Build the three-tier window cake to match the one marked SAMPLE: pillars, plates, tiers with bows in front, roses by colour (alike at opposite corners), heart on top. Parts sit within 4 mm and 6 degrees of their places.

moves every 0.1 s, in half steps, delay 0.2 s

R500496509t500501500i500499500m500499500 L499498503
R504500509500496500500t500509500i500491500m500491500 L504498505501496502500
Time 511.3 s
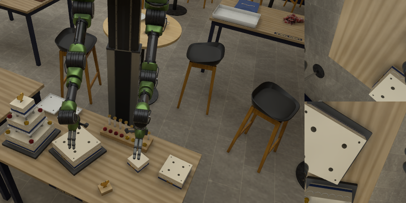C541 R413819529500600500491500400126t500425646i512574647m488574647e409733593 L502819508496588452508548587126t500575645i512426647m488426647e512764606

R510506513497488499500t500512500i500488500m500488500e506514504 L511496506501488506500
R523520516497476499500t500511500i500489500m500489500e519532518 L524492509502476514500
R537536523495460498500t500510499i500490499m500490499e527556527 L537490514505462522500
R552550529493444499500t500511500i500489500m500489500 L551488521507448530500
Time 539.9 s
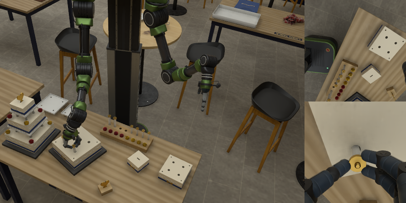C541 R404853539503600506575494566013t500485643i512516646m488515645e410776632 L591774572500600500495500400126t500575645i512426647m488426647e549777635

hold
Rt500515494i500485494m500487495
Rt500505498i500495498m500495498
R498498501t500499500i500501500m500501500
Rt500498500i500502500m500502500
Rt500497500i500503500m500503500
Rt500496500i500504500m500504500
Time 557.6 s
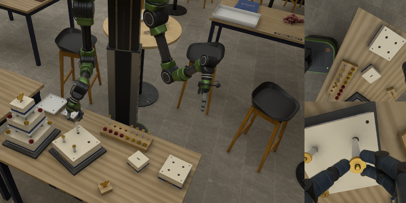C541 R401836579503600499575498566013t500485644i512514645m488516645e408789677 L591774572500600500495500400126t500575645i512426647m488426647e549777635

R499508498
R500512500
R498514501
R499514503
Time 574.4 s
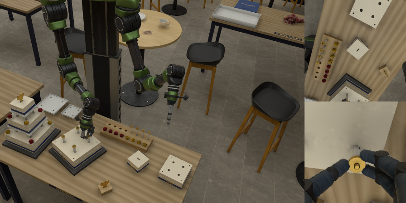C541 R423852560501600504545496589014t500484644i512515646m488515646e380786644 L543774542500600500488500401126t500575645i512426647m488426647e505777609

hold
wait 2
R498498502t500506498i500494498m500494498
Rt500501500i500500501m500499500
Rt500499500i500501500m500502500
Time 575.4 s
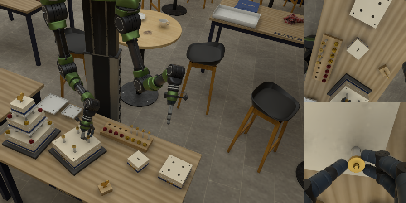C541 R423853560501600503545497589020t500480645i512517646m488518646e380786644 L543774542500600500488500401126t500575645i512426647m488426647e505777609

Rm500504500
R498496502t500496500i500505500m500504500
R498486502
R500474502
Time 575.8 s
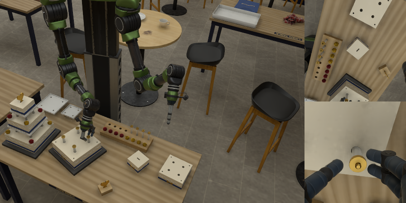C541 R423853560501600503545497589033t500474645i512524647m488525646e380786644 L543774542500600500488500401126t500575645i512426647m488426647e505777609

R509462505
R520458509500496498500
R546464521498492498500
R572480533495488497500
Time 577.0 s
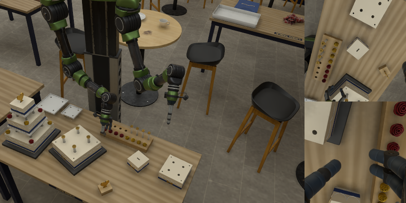C541 R454855577504600500527499596038t500472645i512527647m488527646e389785646 L543774542500600500488500401126t500575645i512426647m488426647e505777609

R590558564497484494500
R574556555497486496500
R549548537499490496500
R526540522
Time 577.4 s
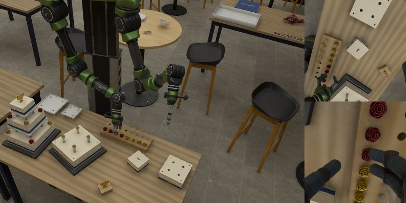C541 R469865587506600499518500598038t500472645i512527647m488527646e398782646 L543774543500600500488500401126t500575645i512426647m488426647e505777609

R510526511
hold
hold
R498500502
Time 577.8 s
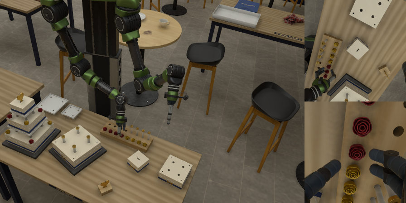C541 R473870590507600499515500599038t500472645i512527647m488527646e401781645 L543774542500600500488500401126t500575645i512426647m488426647e505777609

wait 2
R498510502
R496520503
R498532502
R498538502
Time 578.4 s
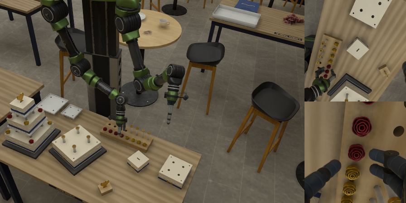C541 R473871590507600499515500599038t500472645i512527647m488527646e402781645 L543774543500600500488500401126t500575645i512426647m488426647e505777609

R498538502
R498532502
R498520502
hold
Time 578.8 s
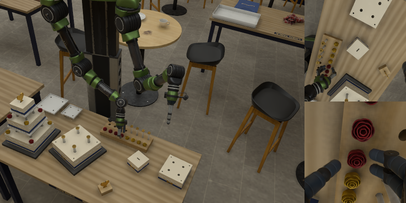C541 R473877590507600499515500599038t500472645i512527647m488527646e405779643 L543774542500600500488500401126t500575645i512426647m488426647e505777609

hold
hold
hold
Rt500507500i500492500m500492500
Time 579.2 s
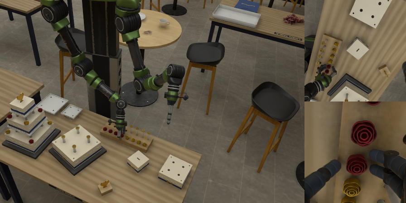C541 R473879590507600499515500599038t500472645i512527647m488527646e406778642 L543774543500600500488500401126t500575645i512426647m488426647e505777609

Rt500501500i500499500m500499500
Rt500504499i500496499m500496499
Rt500504500i500495500m500495500
Rt500504500i500496500m500496500
Rt500503501i500496501m500496501
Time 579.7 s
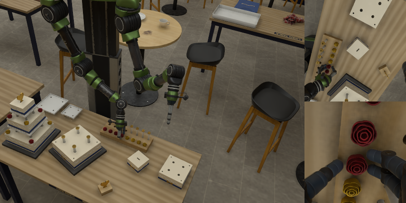C541 R473879590507600499515500599030t500476645i512523646m488523646e406778642 L543774542500600500488500401126t500575645i512426647m488426647e505777609

Rt500504500i500497500m500501500
Rt500501499i500499499m500498499
Rt500504498i500497498m500495498
Rt500505498i500495498m500493498
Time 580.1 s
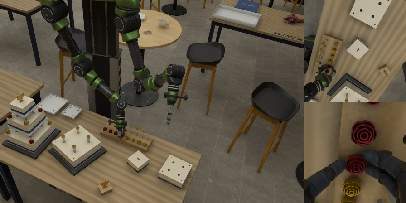C541 R473879590507600499515500599023t500479645i512519647m488521647e406778642 L543774543500600500488500401126t500575645i512426647m488426647e505777609

R500492502m500494499
R500482502t500506499
R498468502t500506498
R498456502t500507498i500495499m500494498
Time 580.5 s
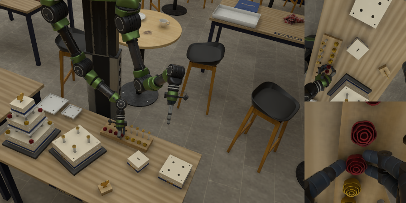C541 R473878590507600499515500599022t500479645i512518646m488519646e406778643 L543774542500600500488500401126t500575645i512426647m488426647e505777609

R486446498
R464438492498502500500m500493498
R432434483
R407432475500504500500t500507498
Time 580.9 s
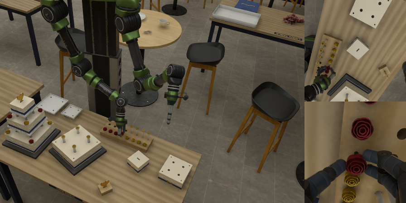C541 R472872590507600499515500599021t500480645i512518646m488519646e400781645 L543774542500600500488500401126t500575645i512426647m488426647e505777609

R388432470500506502500
R377434468500506502500
R373438466500506502500
R371442465500506500500
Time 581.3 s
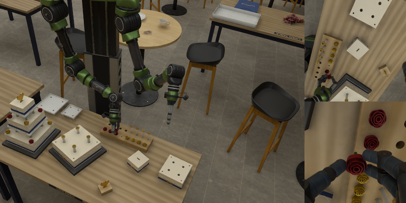C541 R459861585507600499518500598021t500480645i512518646m488519646e385786651 L543774542500600500488500401126t500575645i512426647m488426647e505777609

R369446465498506500500
R369448465498506502500
R367450465498506502500
R367452465500506502500
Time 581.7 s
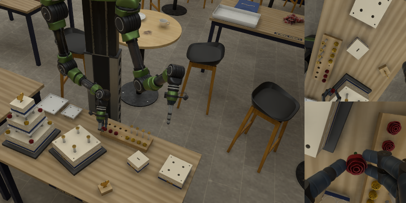C541 R438852580507600498521500598021t500480645i512518646m488519646e373789657 L543774542500600500488500401126t500575645i512426647m488426647e505777609

R365456466500506502500
R365458468500506502500
R363464470500508502500
R362472472501508504500
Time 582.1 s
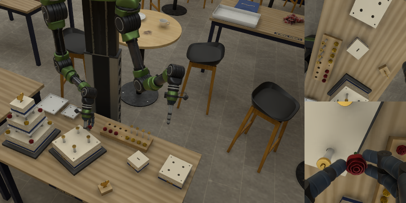C541 R417845574506600498524500597021t500480645i512518646m488519646e367789663 L543774543500600500488500401126t500575645i512426647m488426647e505777609

R360482473503508504500
R358494475503506504500
R363508468500506502500
R370528459500508500500
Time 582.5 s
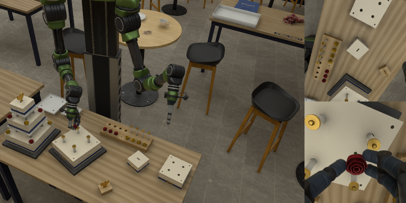C541 R396841569505600499528499596021t500480645i512518646m488519646e366789667 L543774543500600500488500401126t500575645i512426647m488426647e505777609

R389544452498508498500
R414558447496506499500
R442560455496504499500
R467554471496502499500
